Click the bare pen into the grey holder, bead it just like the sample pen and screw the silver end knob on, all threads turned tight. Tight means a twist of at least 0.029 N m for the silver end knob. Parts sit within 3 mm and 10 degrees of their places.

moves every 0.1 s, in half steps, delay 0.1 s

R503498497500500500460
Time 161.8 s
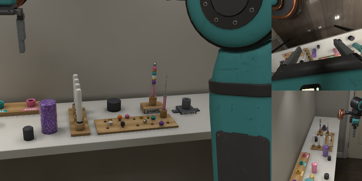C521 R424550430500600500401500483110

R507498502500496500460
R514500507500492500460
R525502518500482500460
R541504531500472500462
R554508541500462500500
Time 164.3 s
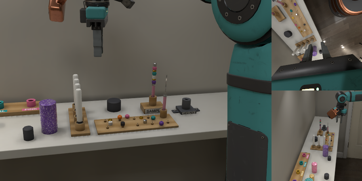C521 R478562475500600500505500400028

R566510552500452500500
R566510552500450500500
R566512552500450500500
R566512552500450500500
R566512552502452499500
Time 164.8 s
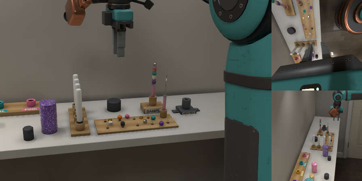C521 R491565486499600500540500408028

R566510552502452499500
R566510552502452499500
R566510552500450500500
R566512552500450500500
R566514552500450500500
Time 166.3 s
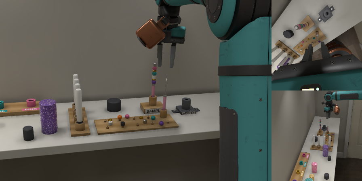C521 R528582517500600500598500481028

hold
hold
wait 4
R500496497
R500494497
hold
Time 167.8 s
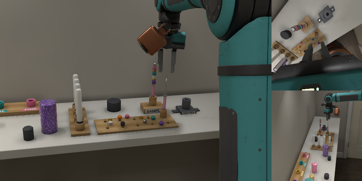C521 R528586516500600500598500482028

R500572497497500505500
R500586497
R499588496
R499574496
R497558497
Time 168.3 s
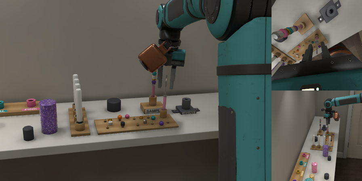C521 R528602516497600498598502482028

R500540497
R500528497
R500516497
hold
hold
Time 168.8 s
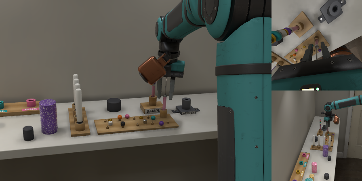C521 R528609516497600498598502482028

R499496498500500500472
hold
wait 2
R502498499
hold
hold
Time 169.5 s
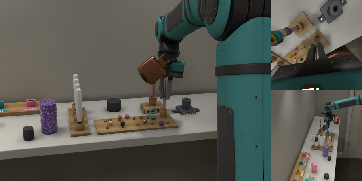C521 R528609516497600498598502482011

hold
R500486497500500500500
R500470497
R502442499
R504422502500502500500
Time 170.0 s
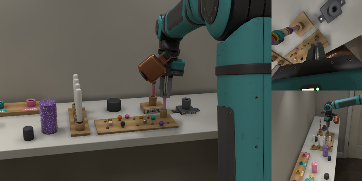C521 R528607516497600498598503482011

R515418511500512500500
R528424524502522499500
R543442537500532497500
R555458545500538497500
R561472548502542496500
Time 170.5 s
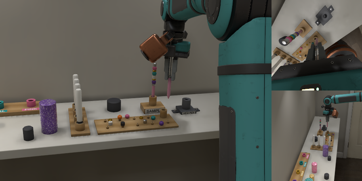C521 R533593520497600498595502470011

R562480550502544496500
R561488548502542496500
R557498547502540496500
R549510540503534497500
R537522532502526499500
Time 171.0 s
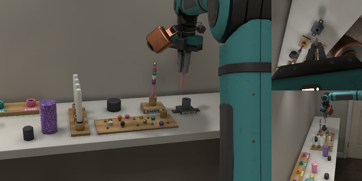C521 R545590531499600499582500443011

R522528518502516499500
R511526507
R503518500
hold
hold
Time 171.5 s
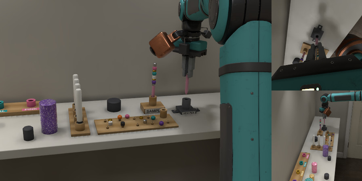C521 R549595534500600500576500435011

hold
hold
R503506497
R506516498501500502500
R506528498
R503536500
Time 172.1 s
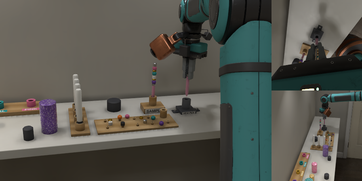C521 R550597534500600500576500435011

R502540499
R499540498
R499534498
R497530497
R500526497
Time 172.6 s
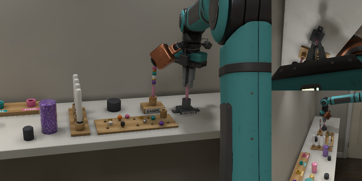C521 R550605534499600500576501435011

R500520497
R500518497
R499516498
R499522498
R499524498
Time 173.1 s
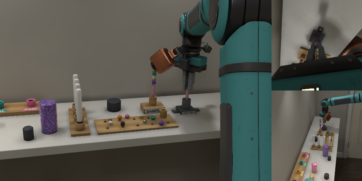C521 R550608534499600501576501435011

R499524498
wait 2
R500516500
R500508500
R502500499
R502494499
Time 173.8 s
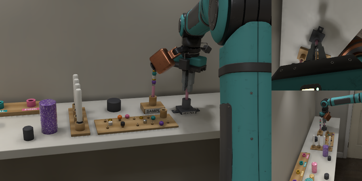C521 R550608534499600501576501435011

R502492499
hold
hold
R500496497
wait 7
R499496498500500500514
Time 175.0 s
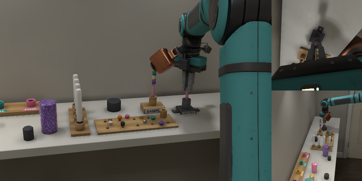C521 R550608534499600501576501435011

hold
R499498498
R499488498
R502472499
R502442499
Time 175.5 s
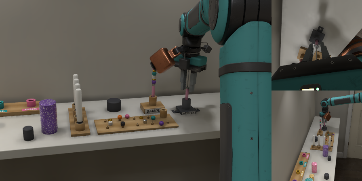C521 R550608534499600500576501435025

R502412499
R499394498
R499392498500502500500
R494408492500506500500
R489432483500514500500
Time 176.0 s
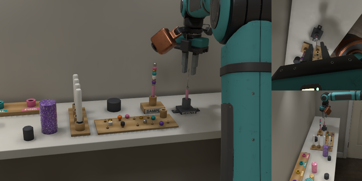C521 R550590534499600500576501435025

R480460470500524500500
R470484457500534500500
R465502448500542500500
R461514444499546498500
R461522444500548500500
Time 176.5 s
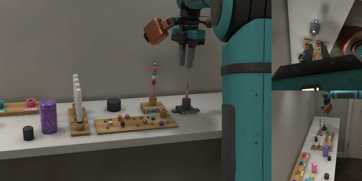C521 R545585527499600500561501421025

R459526443500548500500
R460530442500548500500
R460530442500548500500
R460534442500548500500
R460538442500548500500
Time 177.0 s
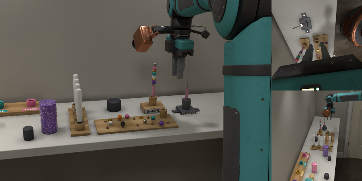C521 R537591516500600500531500405025

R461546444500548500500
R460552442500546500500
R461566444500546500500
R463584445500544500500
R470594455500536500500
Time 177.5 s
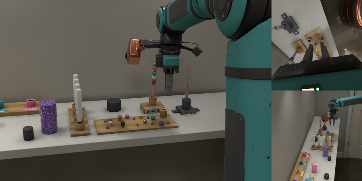C521 R529602504500600500497500400025

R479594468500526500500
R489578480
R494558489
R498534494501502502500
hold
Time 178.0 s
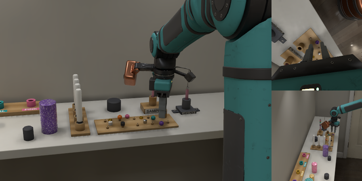C521 R525619499500600500482500402025

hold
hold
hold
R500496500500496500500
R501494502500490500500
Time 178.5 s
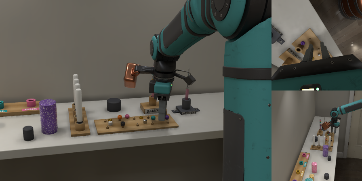C521 R525620499500600500482500402025

R501492504500478500500
R502492506500468500500
R504490507500460500500
R505490509500456500500
R505488509500454500500
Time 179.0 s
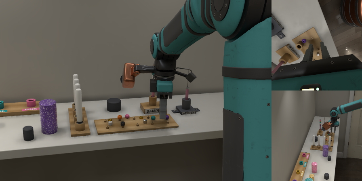C521 R526619500500600500501500400025

R505488509500452500500
R504488507500452500500
R504490507500452500500
R505490509500454500500
R505490509500454500500
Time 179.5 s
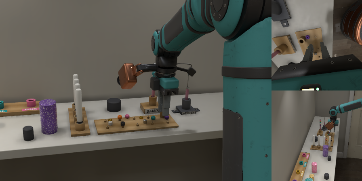C521 R526617502500600500535500406025

R505488509500454500500
R505490509500452500500
R505490509500452500500
R505492509500452500500
R505490509500454500500
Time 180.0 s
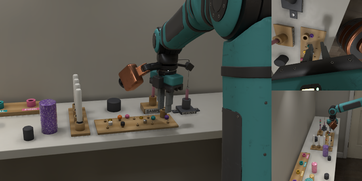C521 R527616505500600500564500423025

R504490507500454500500
R504490507500454500500
R504492507500452500500
R505494509500452500500
R505494509500452500500
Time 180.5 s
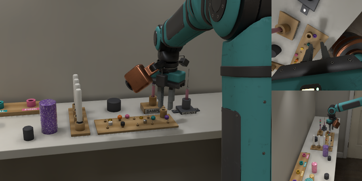C521 R528614507500600500586500449025

R505496509500454500500
R504496507500454500500
R504500507500454500500
R504502507500458500500
R502506506500464500500
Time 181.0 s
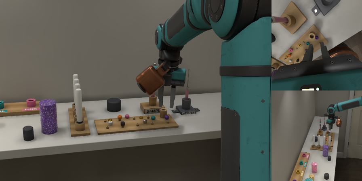C521 R529614509499600500598501480025

R502512506500472500500
R500518503502482499500
R500520500
R500514500
R502506499500500500500
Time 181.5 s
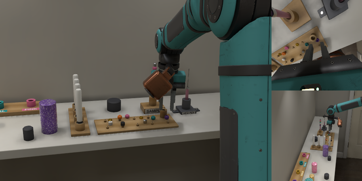C521 R529617510500600500600500496025

R500502497
hold
hold
hold
R503504497
R506510498
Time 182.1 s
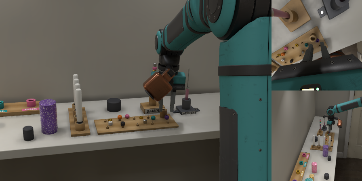C521 R529618510500600500600500496025

R506518498
R504522499
R502526499
R500526500
R499524498
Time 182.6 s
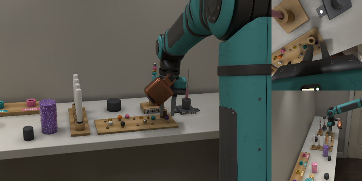C521 R530623510500600500600500496025

R500518497
R500512497
hold
hold
R500498500500500500475
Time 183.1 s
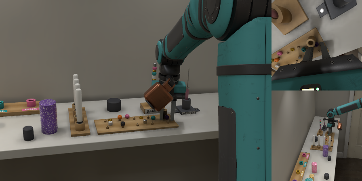C521 R530626510500600500600500496025

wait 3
R500498497
hold
hold
R500482497
R500464497
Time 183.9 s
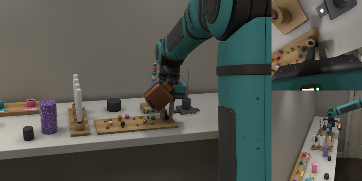C521 R530626510500600500600500496014

R502430499
R503402500500502500500
R508376506500506500500
R513366513500514500500
R524366527500524500500
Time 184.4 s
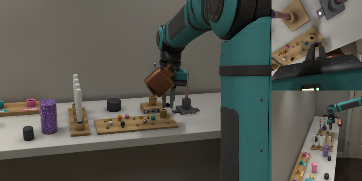C521 R530612510500600500600500495014

R535374539500534500500
R541394549500542500500
R546414556500546500500
R546436558502548499500
R547448560502548499500
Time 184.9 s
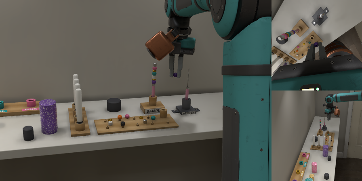C521 R537588518499600500596500472014

R544460557502548499500
R543470555500544500500
R538486546500538500500
R529500538500530500500
R519514523502520499500
